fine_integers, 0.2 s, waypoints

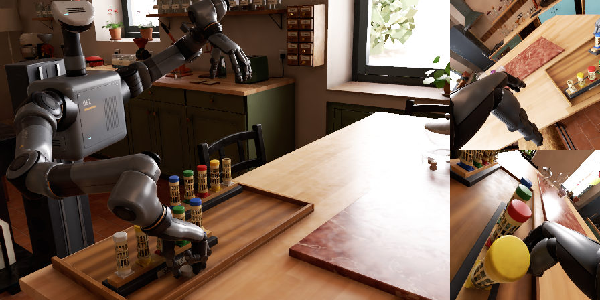R 637 -450 29, 0 1 -100, 58 82 0, 22, tips 17 28 124, 25 67 125, 6 66 125, -13 40 67. L 504 161 334, 0 0 -100, -97 26 0, 96, tips 17 13 122, 29 -106 123, 6 -107 125, -18 -107 121. Camera 1048 -1196 549, -37 88 -30, 93 37 -4
63672,-44981,2905,-9542,-29890,-75,2173,1657,2785,12387,2530,6662,12458,560,6553,12496,-1308,3996,6661,50378,16091,33397,-19159,24879,6,9600,1686,1264,12196,2906,-10597,12349,560,-10689,12459,-1799,-10703,12099

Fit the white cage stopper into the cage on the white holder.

63679,-45012,2880,-9547,-29888,-73,592,1657,2885,12387,2530,6562,12458,560,6453,12496,-1310,3995,6672,50382,16077,33396,-19161,24878,7,9600,1684,1263,12196,2906,-10597,12349,560,-10689,12459,-1799,-10703,12099
